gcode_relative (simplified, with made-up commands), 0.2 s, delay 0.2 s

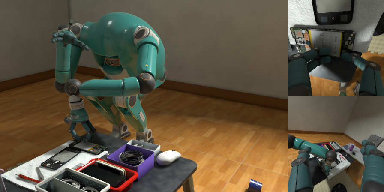R 537 72 410, 61 78 -12, 77 -55 34, 126, tips 0 -75 146, 12 74 147, -12 74 147. L 633 211 17, 0 16 -99, 5 -99 -16, 23, tips 0 21 129, 12 -20 131, -12 -19 130. Camera 1520 1090 610, -80 -52 -30, -54 84 1

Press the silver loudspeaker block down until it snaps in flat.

T2 G91 G1 X-0.1 Y-0.1 Z-2.2 A0.5 B0.1 C0.0 S23.7
